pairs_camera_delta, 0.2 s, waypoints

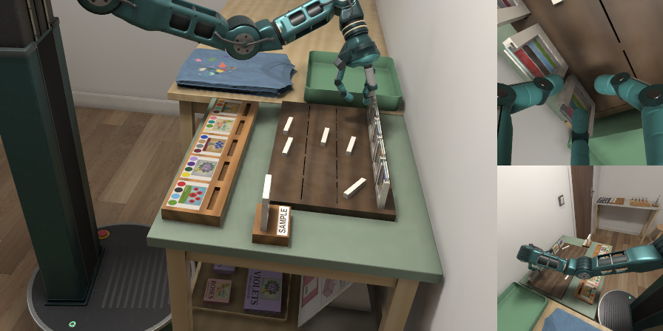R 288 -181 1254, 15 84 53, -34 -46 82, 37, tips 0 -28 152, 22 13 152, -24 14 153. Base. Camera 649, 3 -83 -56

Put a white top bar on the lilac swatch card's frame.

position x=-38 y=+33 z=-21 rotation rx=+1.0 ry=-1.0 rz=+6.2 grip=-12 thumb thumb_x=+0 thumb_y=+4 thumb_z=-1 index index_x=-4 index_y=-3 index_z=-2 middle middle_x=+5 middle_y=-3 middle_z=-2 | base forward=+0 left=+0 turn_left=+0.0
